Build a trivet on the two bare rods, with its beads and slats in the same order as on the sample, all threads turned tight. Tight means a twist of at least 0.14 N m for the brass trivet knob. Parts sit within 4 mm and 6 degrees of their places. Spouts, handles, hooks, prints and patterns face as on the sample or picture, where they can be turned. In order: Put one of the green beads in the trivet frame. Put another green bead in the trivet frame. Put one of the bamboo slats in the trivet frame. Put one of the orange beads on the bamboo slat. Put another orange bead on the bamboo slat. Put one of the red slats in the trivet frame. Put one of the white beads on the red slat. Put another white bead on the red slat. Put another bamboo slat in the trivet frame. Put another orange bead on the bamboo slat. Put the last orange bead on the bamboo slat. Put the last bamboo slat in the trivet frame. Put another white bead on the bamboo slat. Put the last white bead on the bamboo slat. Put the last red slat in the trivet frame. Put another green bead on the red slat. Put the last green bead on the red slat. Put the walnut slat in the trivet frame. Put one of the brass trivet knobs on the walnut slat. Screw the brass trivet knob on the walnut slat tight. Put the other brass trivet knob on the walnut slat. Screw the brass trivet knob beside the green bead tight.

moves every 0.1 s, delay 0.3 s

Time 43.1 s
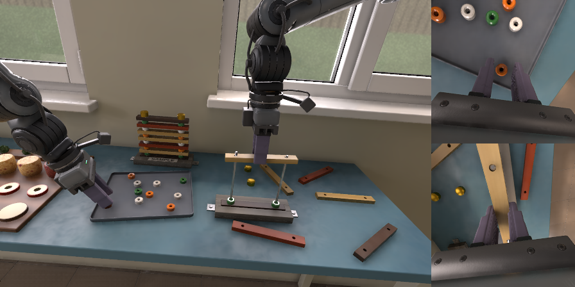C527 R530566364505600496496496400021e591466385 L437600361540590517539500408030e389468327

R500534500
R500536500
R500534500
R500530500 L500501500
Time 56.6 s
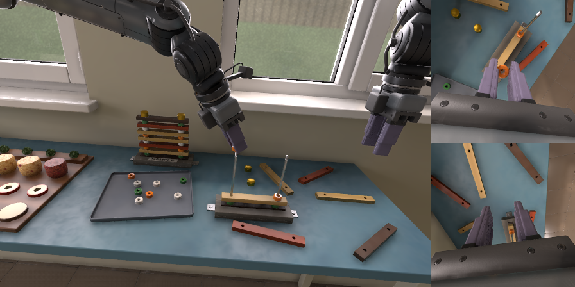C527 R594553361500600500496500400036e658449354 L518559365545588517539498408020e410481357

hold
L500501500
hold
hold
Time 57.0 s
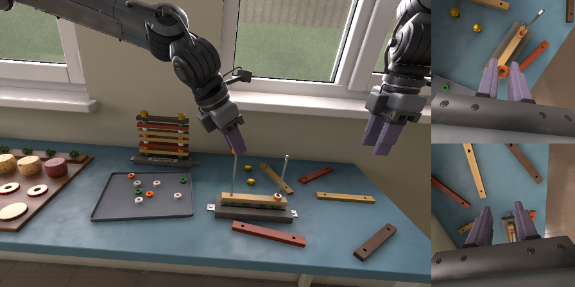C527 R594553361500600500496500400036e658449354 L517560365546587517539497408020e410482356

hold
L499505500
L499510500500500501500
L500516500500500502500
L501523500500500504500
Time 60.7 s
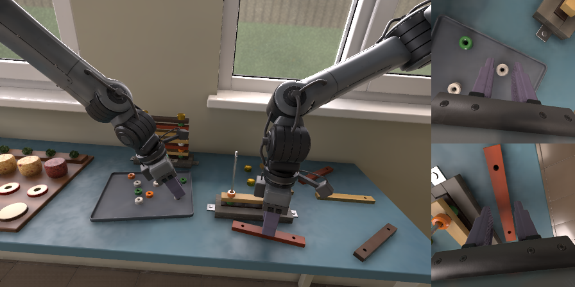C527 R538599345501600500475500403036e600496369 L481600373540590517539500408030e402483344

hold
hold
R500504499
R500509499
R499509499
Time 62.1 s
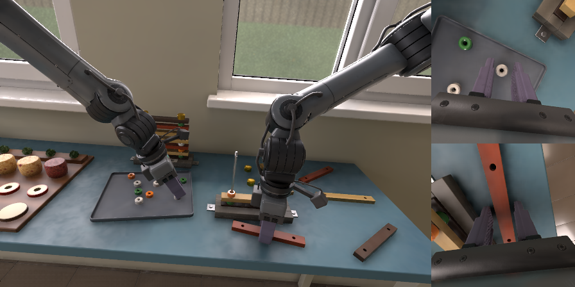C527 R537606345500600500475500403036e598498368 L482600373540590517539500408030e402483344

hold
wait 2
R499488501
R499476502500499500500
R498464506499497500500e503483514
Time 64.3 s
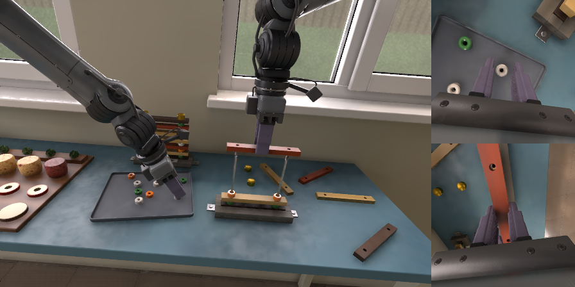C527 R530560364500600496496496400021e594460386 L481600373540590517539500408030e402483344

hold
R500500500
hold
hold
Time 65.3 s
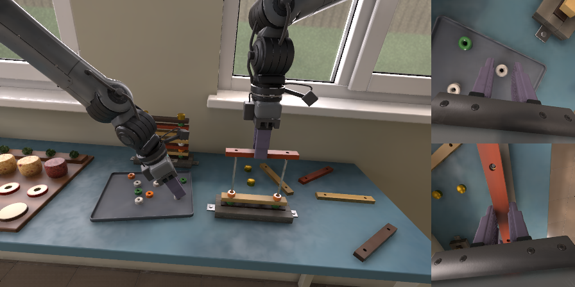C527 R530563364504600496496496400021e591462386 L481600373540590517539500408030e402483344

R500514500501500501500
R501519499503501503500
R501526499503501504500
R500532499502500503500e501517495
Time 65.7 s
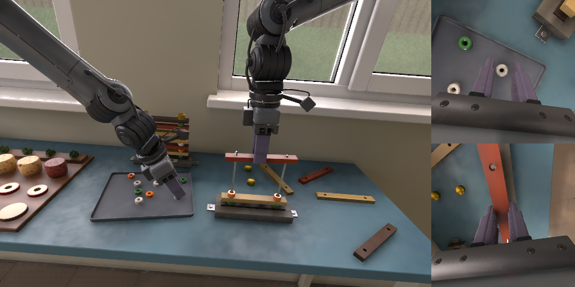C527 R530567364504600496497496400021e590463385 L481600373540590517539500408030e402483344

R500533500
R500531501
R500526500 L500505500
R500520500 L500509500
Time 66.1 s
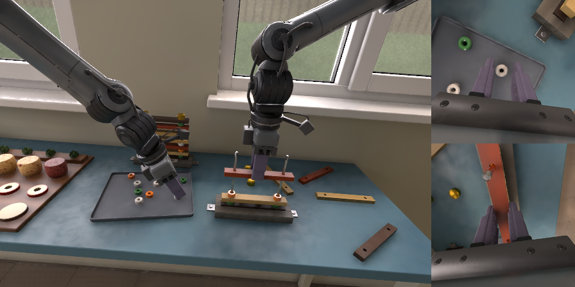C527 R530579364500600499496499400021e591470384 L482600373540590517539500408030e402483344

R500512500 L500509499
R500506500 L499506500
R500503500 L500503500
R500501500
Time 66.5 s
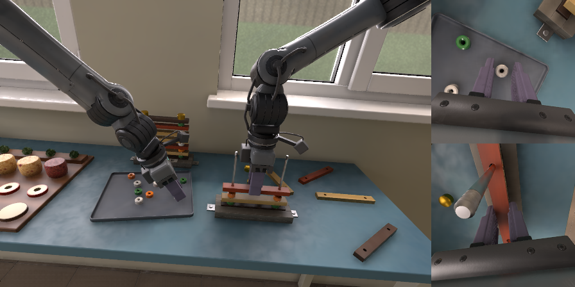C527 R530589364500600499496499400021e589477381 L482602373540590517538500408030e403484345

hold
R500499500500500500515 L500500500500500500470
hold
hold
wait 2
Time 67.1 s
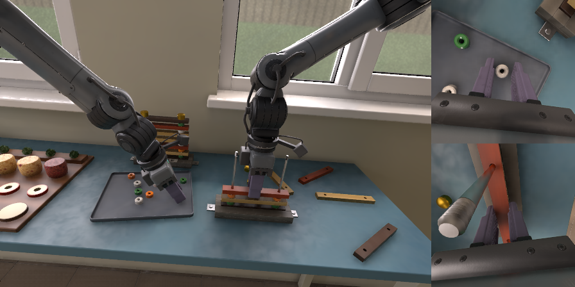C527 R530591364500600500496500400021e589478380 L481603373540590517538500408030e404485345

hold
hold
hold
R500488500
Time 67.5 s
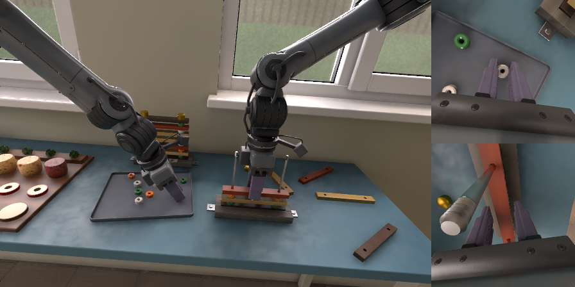C527 R530590364500600500496500400036e589478380 L481603373540590517538500408020e404485345

R500473500 L500498500
R500460501e504474510 L502486501e496491502
R500452500e504468511 L505472500
R499449501 L511460499
R502452501 L518452498500500499500
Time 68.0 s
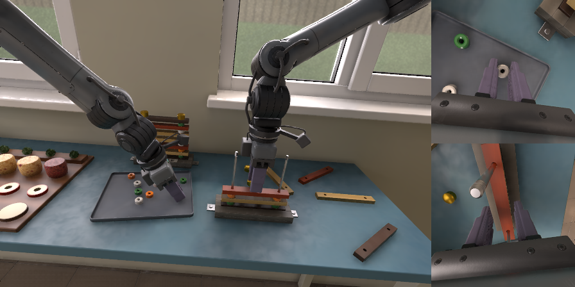C527 R530583364500600500496500400036e590475382 L482602373540590517539500408020e403485345

R513462503 L522449498500500498500
R526474507 L524450498
R539488510 L527451497500500499500
R548500513e548489495 L530453497500500499500
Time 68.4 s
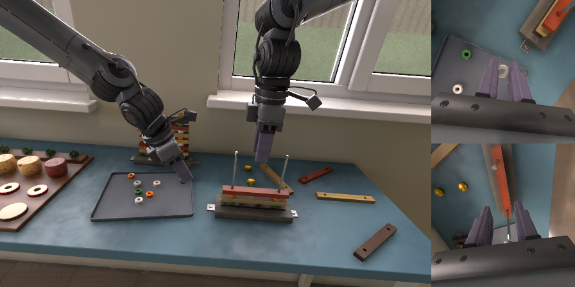C527 R531561364500600500496500400036e593462386 L487584372541590517539500408020e399478344

R549512513 L537460497
R547520513 L544468496500500499500e523504535
R545526511500501500500 L550479495500500498500
R543529511 L554489495
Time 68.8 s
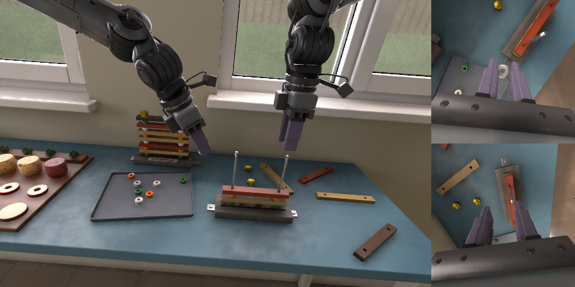C527 R549558369500600500496500400036e610455385 L500563370543589517539499408020e398473347

R542532511 L556496495499500499500
R541533512 L556499495
R540533511e529516479 L553503495500500499500
R540533510e528516478 L548505495
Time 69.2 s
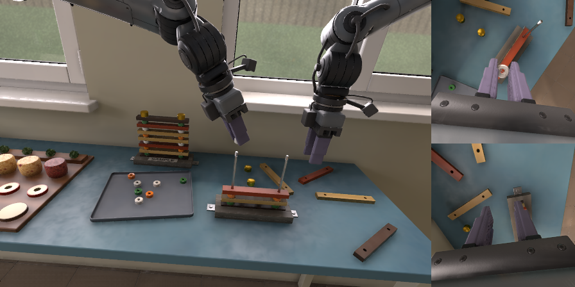C527 R568569373500600499495499400036e629458378 L522555367544588517539498408020e413478363

R540533511e525517477 L535508495500500499500
R539533512e521517478 L521510497
R535533509 L508509499
R530532508501501500500 L501506500
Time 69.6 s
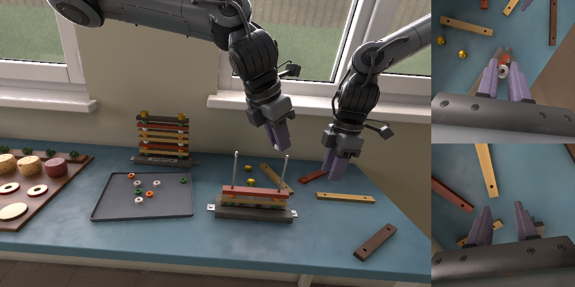C527 R587584377500600499495499400036e641465368 L544556364546587517539497408020e436487374

R520526507 L499504500
R511519503 L499504500
R504510501 L499503500
L499503500
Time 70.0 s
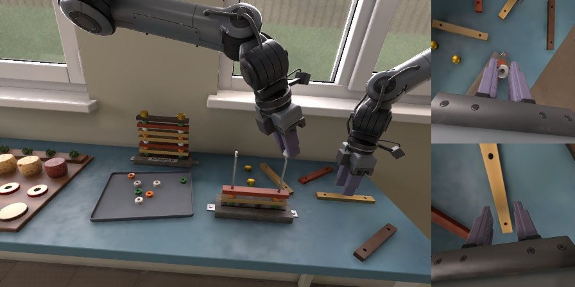C527 R602598381500600500494500400036e647472361 L548559364546587517539497408020e442490374

hold
hold
hold
hold
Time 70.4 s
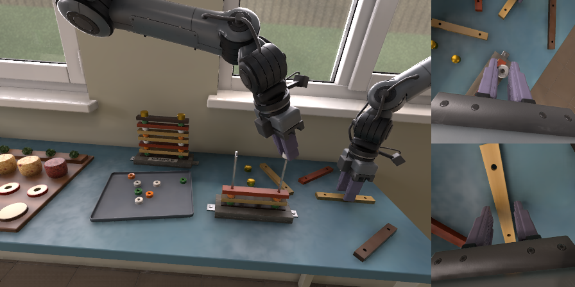C527 R603602381500600500494500400036e646474360 L547561364546587517539497408020e441490374

hold
R499500500
L499500500
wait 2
L499504500
L499509500
L499515500500500502500
L500519500500500504500
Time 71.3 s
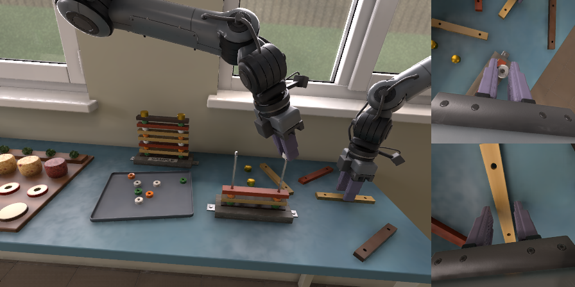C527 R603602381500600500494500400036e646474360 L547561364546587517539497408020e441490374

L501525500500500505500
L500531500500500504500
L499532499
L499530500
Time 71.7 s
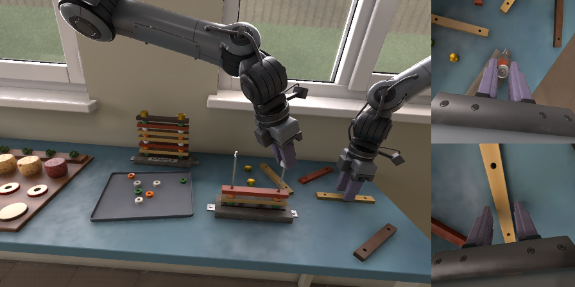C527 R603602381500600500494500400036e646474360 L548568364543589517539499408020e443492373

L500525500
L500518500
L500511500
L500507500500500500510
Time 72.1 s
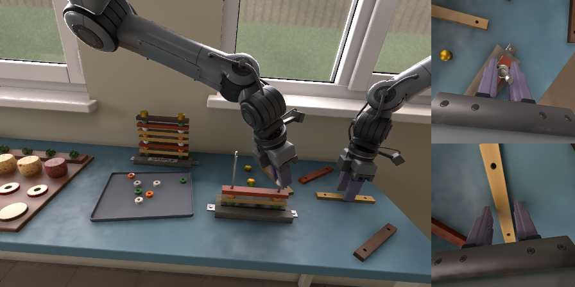C527 R603602381500600500494500400036e646474360 L547582364541590517539500408020e445497370

hold
hold
hold
hold
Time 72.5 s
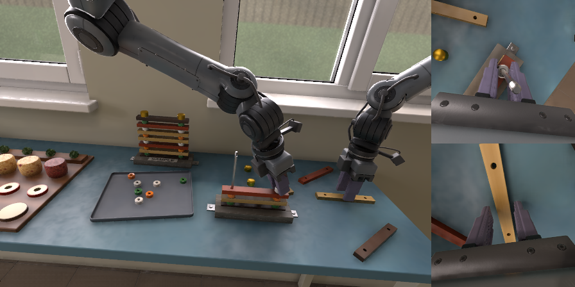C527 R603602381500600500494500400036e646474360 L547586364541590517539500408020e446498369

hold
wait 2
L499488500
L500473500
L500460500
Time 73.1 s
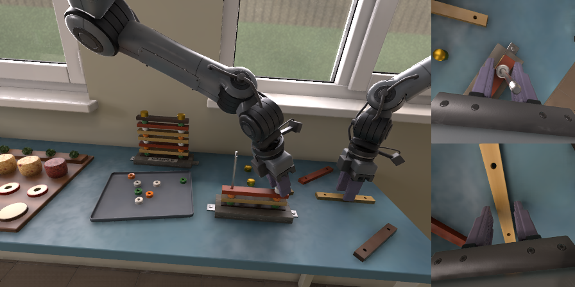C527 R603602381500600500494500400036e646474360 L547586364541590517539500408030e446499369

L500453500e500484512
L499453501
L497458501
L483468503
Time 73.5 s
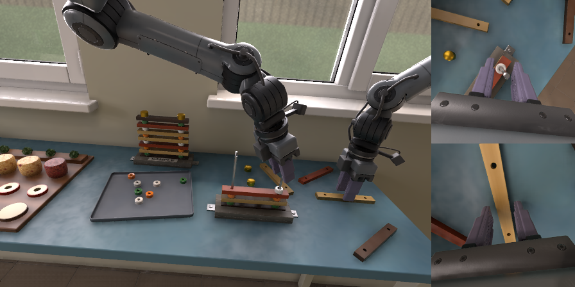C527 R603602381500600500494500400036e646474360 L547573364541590517539500408030e445496371

L468479507
R498500500 L455489510
L450496511
L449500511
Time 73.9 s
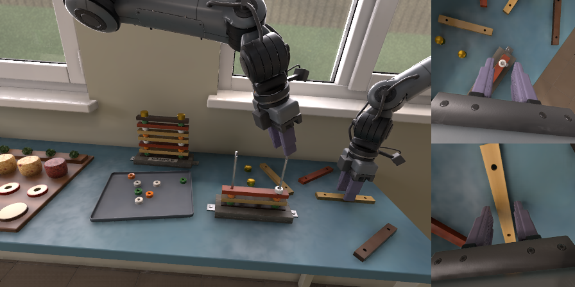C527 R604602381500600500494500400036e646474360 L543556365541590517539500408030e443488376

L449503511
L450508511
L451513511
L453519510
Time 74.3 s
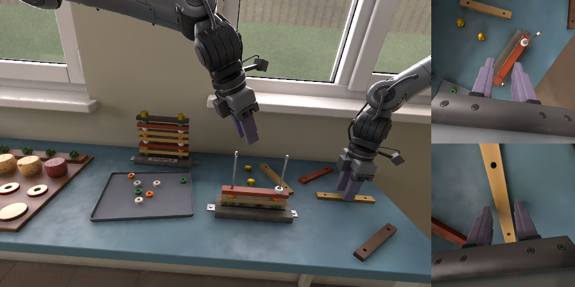C527 R603602381500600500494500400036e646474360 L521555371541590517539500408030e421480368

L456526510
L459531509
L461534509
L462535508
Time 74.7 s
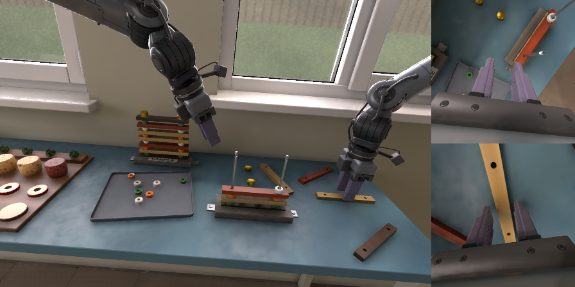C527 R603602381500600500494500400036e646474360 L500561376541590517539500408030e402474353

L462536508
L463536508
L464536508e501504499
L467536508
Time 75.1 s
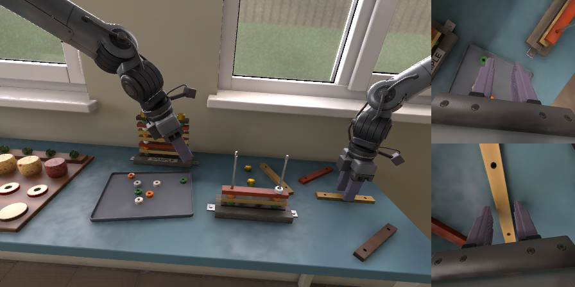C527 R603602381500600500494500400036e646474360 L483577381541590517539500408030e397473344

L472534507
L481527503
L490519502
L496510501
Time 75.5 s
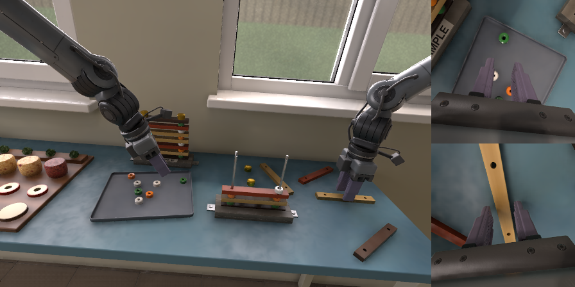C527 R603602381500600500494500400036e646474360 L469591385541590517539500408030e397475342

hold
hold
hold
hold
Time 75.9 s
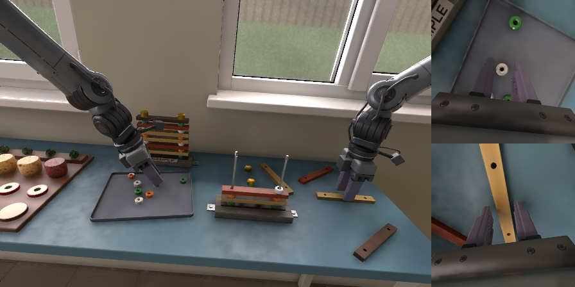C527 R603602381500600500494500400036e646474360 L464600386541590517539500408030e399478343

hold
L501500500
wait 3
L500505500
L500509500
L501509500
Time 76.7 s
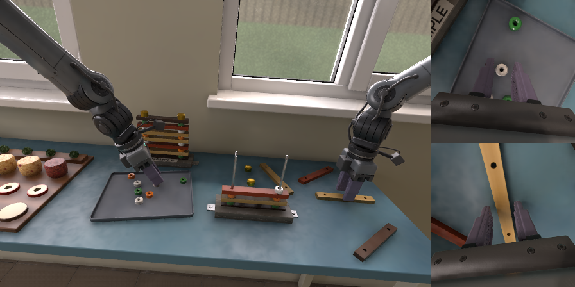C527 R603602381500600500494500400036e646474360 L464600386541590517539500408030e399478343

L500507500
hold
hold
L500500500500500500470
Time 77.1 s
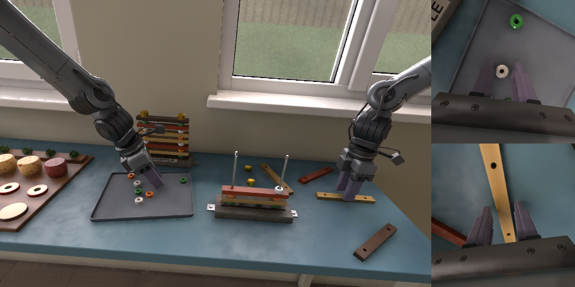C527 R603602381500600500494500400036e646474360 L464603386541590517539500408030e400480344

hold
hold
hold
hold
hold
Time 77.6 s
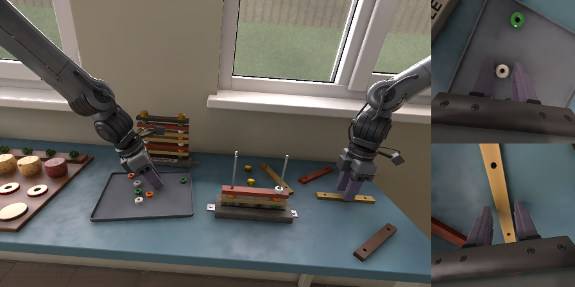C527 R603602381500600500494500400036e646474360 L464603386541590517539500408026e400481344

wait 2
L503489499
L508477498
L518469494
L530467490500500499500
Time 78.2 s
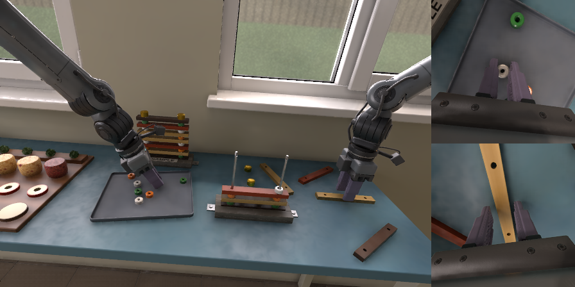C527 R603602381500600500494500400036e646474360 L464603386541590517539500408019e400481344

L537468487
L539469486500500498500
L538470487
L538470487500501498500
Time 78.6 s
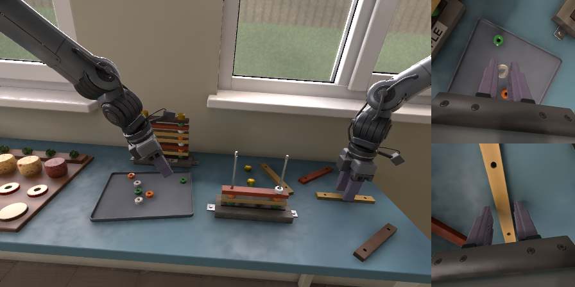C527 R603602381500600500494500400036e646474360 L474589382541590517539500408019e397476342

L540470487
L540470487500500499500e508502515
L539470487500500499500
L539471487500500498500
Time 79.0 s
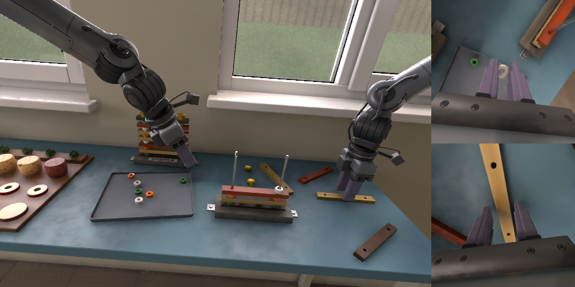C527 R603602381500600500494500400036e646474360 L488578376543589517539499408019e397475343

L538474487
L534478488500500499500
L526487491
L517497494
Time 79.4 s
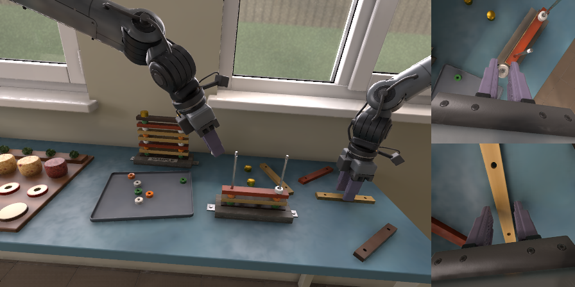C527 R603602381500600500494500400036e646474360 L507563369545588517539498408019e402477350

L508502497
L502504499
L500505500
L500504500
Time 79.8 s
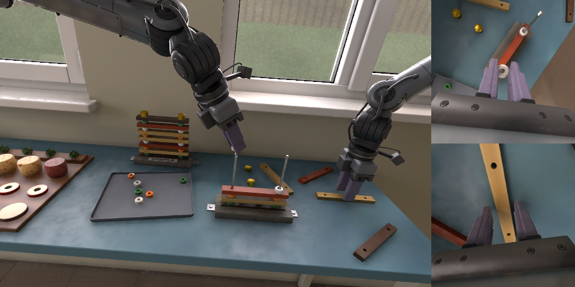C527 R603602381500600500494500400036e646474360 L517558365546587517538498408019e409481357

L499503500
L499503500
hold
hold
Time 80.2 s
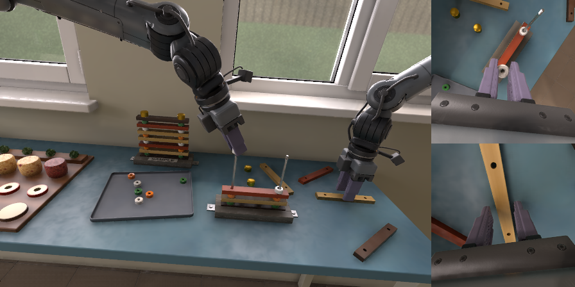C527 R603602381500600500494500400036e646474360 L518560365546587517538498408019e410482357

hold
L499504500
L499509500
L500514500500500502500
L501519500500500504500
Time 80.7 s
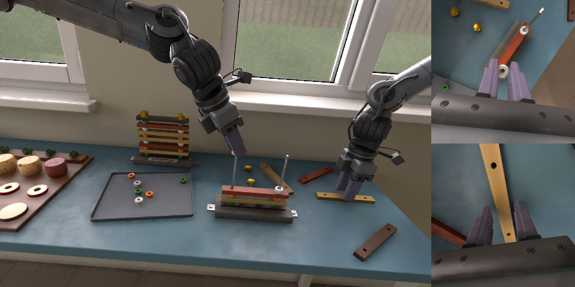C527 R603602381500600500494500400036e646474360 L517561365546587517539498408019e410482356

L501525500500500504500e511510505
L501530500500500503500
L500532500
L500530500
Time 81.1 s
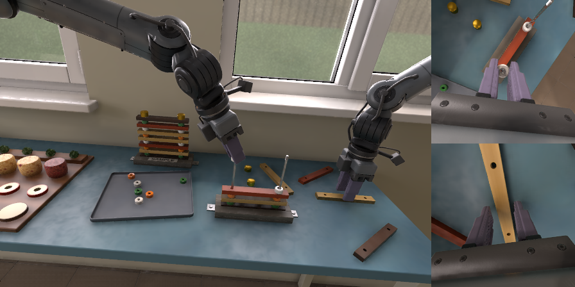C527 R603602381500600500494500400036e646474360 L517567365543589517538499408019e412485356

R500505499 L500524500
R499509500 L500518500
R499509499 L499512500
R500506500 L499507500
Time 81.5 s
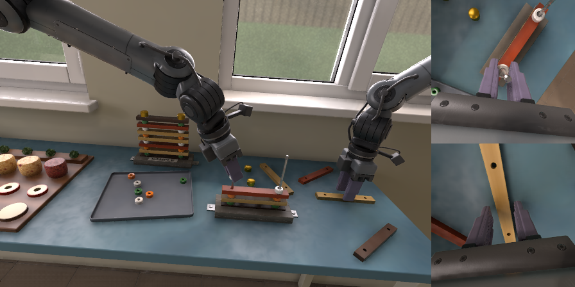C527 R603602381500600500494500400036e646474360 L518579365541590517538500408019e416491356

L500503500
R500501500
hold
R500500500500500500464 L500499500500500500511
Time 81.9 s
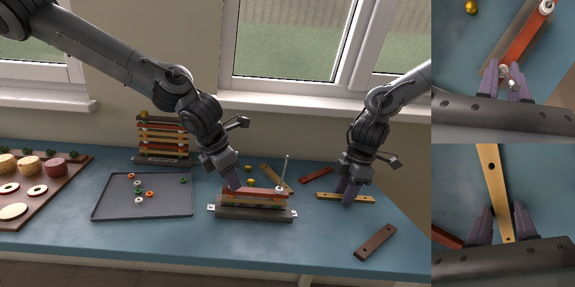C527 R603605381500600500494500400036e645477360 L517586365541590517539500408019e417493355

hold
hold
hold
hold
hold
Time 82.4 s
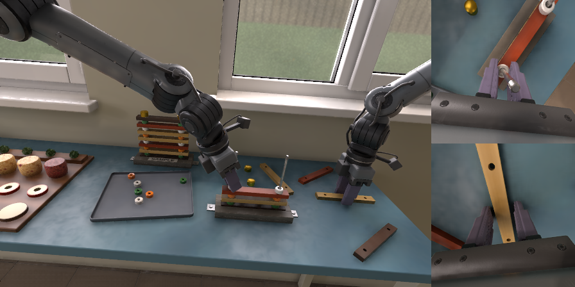C527 R603606381500600500494500400036e645477360 L518586365541590517539500408025e417493355

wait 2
R496488499 L496493499
R490474497 L489486498
R478465495499499500500 L473490497
R467463492 L458498494
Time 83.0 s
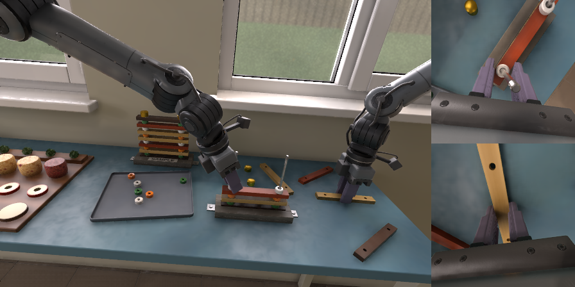C527 R603606381500600500494500400021e645477360 L518586365541590517539500408030e417493355

R459463490 L449503491
R458464488499500500500 L448506491
R459464488 L449508492
R459465489499500500500 L448508492
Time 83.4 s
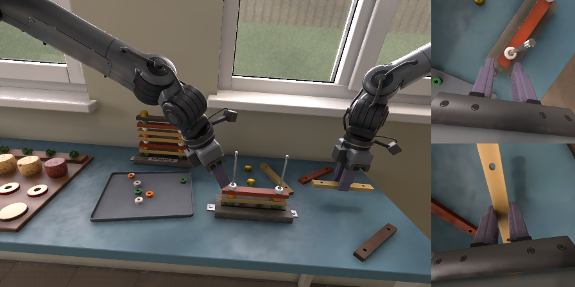C527 R596594380500600500495500400021e646471362 L510582364541590517539500408030e407486350

R458465489e471492521 L448508493
R458465489498500500500e467490522 L449510495
R458467488e462489522 L454512504
R456469488e456484523 L462514514
